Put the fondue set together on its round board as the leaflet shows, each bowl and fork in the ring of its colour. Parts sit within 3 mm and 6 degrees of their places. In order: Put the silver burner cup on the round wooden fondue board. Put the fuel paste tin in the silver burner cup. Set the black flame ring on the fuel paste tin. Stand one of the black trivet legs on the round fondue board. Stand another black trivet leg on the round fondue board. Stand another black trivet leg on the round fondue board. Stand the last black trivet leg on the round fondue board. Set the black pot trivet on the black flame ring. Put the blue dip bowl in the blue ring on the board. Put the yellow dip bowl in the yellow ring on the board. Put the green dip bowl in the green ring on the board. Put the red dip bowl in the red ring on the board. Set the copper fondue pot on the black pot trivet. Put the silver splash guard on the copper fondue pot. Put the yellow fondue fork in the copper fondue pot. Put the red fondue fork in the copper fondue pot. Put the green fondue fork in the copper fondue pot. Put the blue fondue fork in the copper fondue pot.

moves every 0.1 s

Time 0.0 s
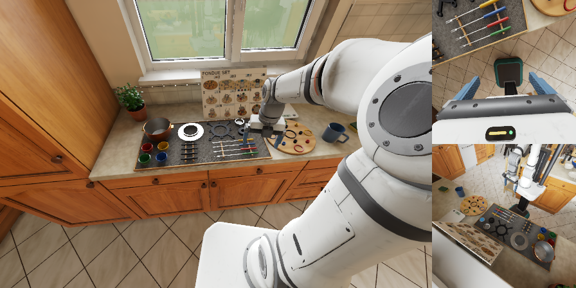C549 R544619349500600499599500486110e542516268

hold
B503500501
B512500504
B523500508
B533500513
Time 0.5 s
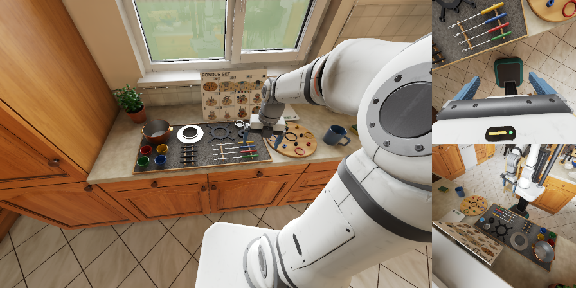C549 R544619349500600499599500486110e542516267

B540501518
B543501521
B542501522
B538502520
B531502517
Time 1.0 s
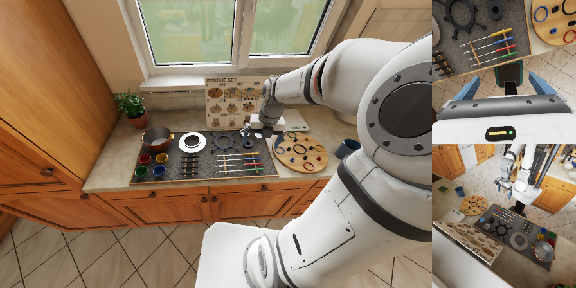C549 R544619349500600499599500486110e542516266

B520502511
hold
hold
hold
hold
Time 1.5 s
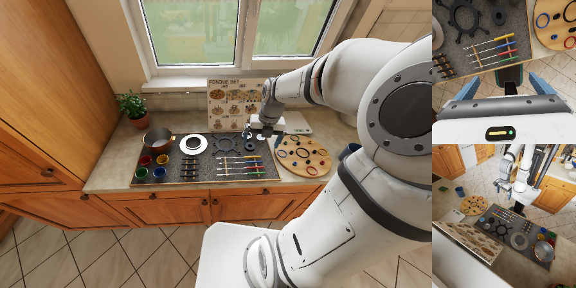C549 R544619349500600499599500486110e542516268

hold
hold
hold
hold
R500506510500499500464 B500500500
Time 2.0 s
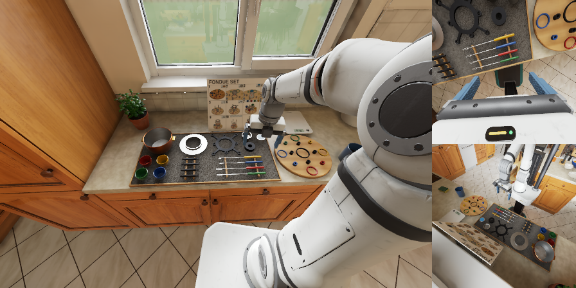C549 R544619350500600499599500486110e542516268

R501513521500498500500
R501521535500497500500
R502525543500497500500
R502527545500496500500
R502528546500496500500
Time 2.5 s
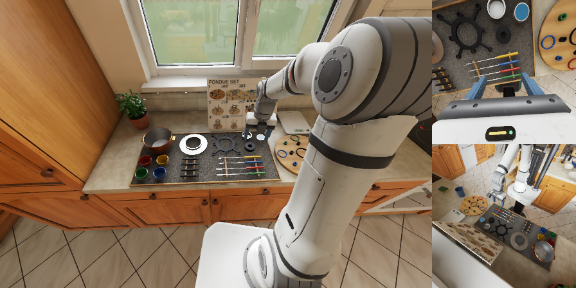C549 R544631369500600499600500492074e543521289

R502528546500496500500
R502528546501496500500
R502527547501496500500
R502527547501496500500
R502527546501496500500
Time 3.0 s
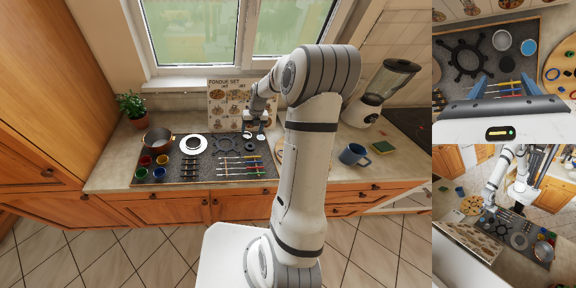C549 R545645393500600498600500499074e544533315

R502527545501496500500
R501525540501497500500
R501523532500497500500
R501519518
R501514507
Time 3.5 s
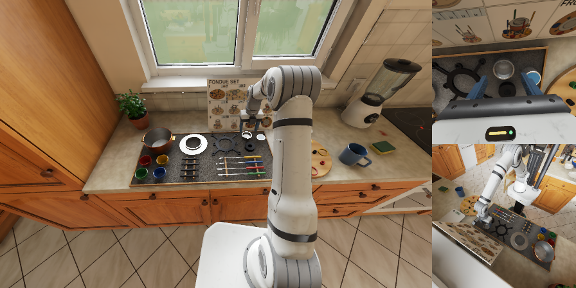C549 R546657409500600498600500504074e544548332

R500507501
hold
hold
hold
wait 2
R500506501501500500500
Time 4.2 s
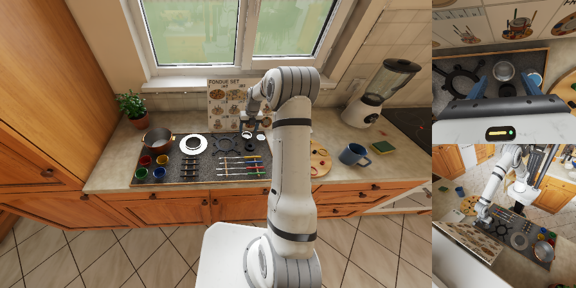C549 R546659409500600499600500504074e544549333

R500512502
R500515501
R500513501
R500512500
R500512500
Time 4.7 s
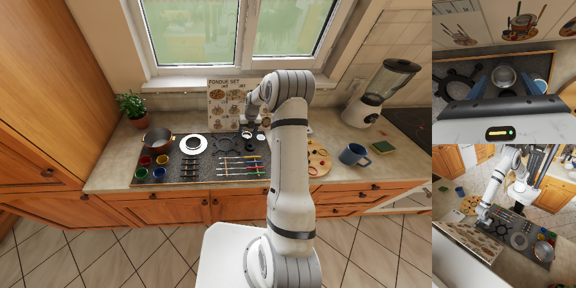C549 R546666410500600499600500504074e544552335

R500511499
R500509499
R500505500
hold
hold
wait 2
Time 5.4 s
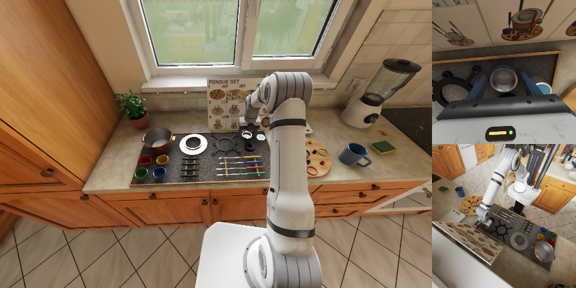C549 R546669410500600499600500504074e544554337

R500500500500500501460
R500500500500500501460
R500500499500500500460
R500499499500500499460
R500499500500500500490
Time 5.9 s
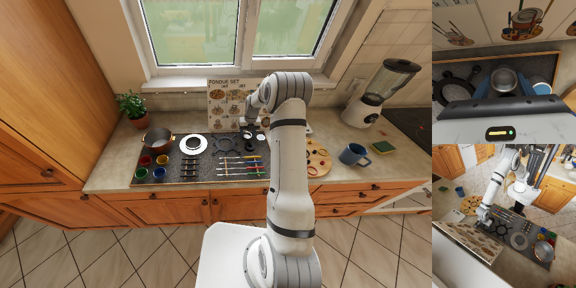C549 R546669410500600499600500504057e545554337

R500499500500500500490
R500500500500500500490
hold
hold
hold
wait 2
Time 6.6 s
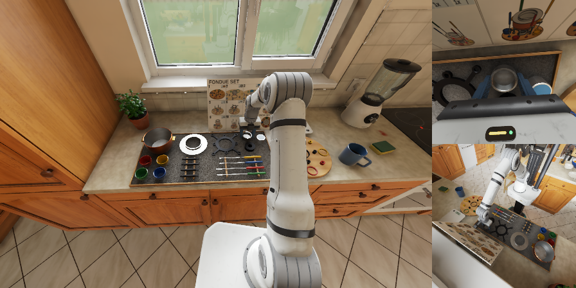C549 R546669410499600499600501504057e545554337

R500489500
R501479500
R503472498
R507473496
R522478490
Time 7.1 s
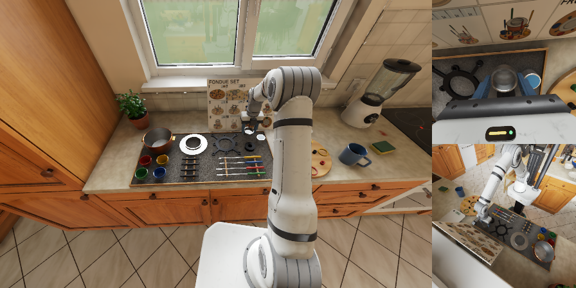C549 R548658409499600499600501504057e545549333

R537485483
R548492478
R551496476
R552499475
R552500475
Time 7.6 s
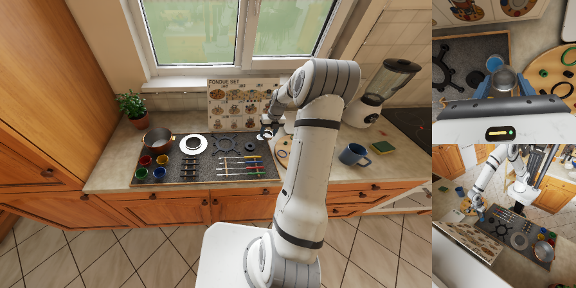C549 R573655397499600500600501504057e556542325

R552500476
R552500476
R552499476
R552499475
R552499476
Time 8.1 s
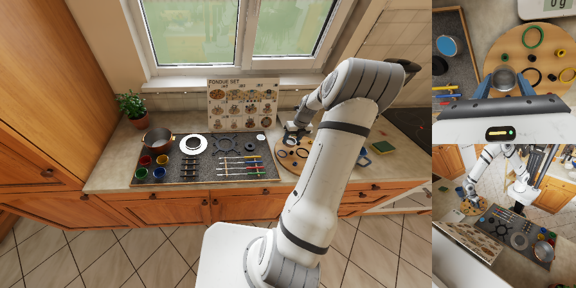C549 R600655385499600500600501504057e569540318

R551500476
R543505480
R533511484
R519515492
R507514497
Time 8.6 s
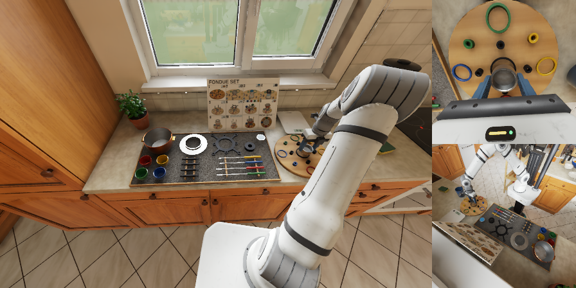C549 R617660377499600499600501504057e579543316

R500508500
R499503500
R500500500501500500500
R500500499
hold
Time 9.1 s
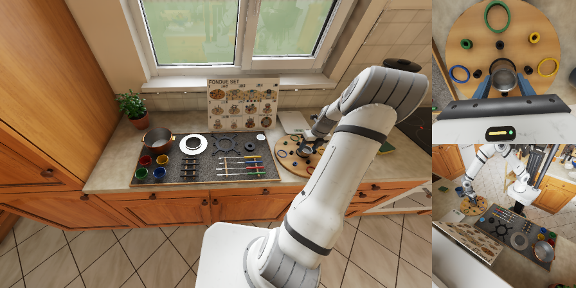C549 R617662377499600500600501504057e580543316

hold
hold
R498503503
R497507505
R498509504
R500508502
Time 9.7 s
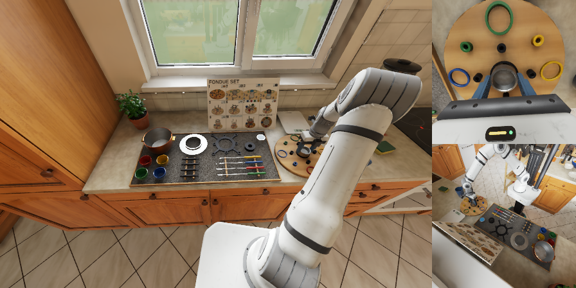C549 R616664378499600500600501504057e580545318

R500506500
R500505500
hold
R500501500
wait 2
R500501500501500500513
